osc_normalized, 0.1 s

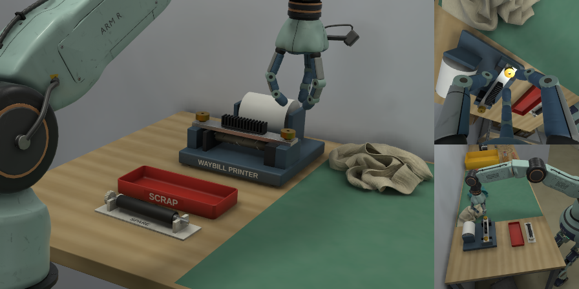R 555 -310 154, -2 0 -100, -96 29 2, 36, tips 0 -26 147, 23 13 146, -23 13 146. Base. Camera -737 -372 519, 93 15 -34, 17 -98 4

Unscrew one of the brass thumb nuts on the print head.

[-0.012, 0.020, -0.068, 0.000, 0.000, 0.000, 0.48, 0.000, 0.000, 0.000, 0.000, 0.000, 0.000, 0.000, 0.000, 0.000, 0.000, 0.000, 0.000]
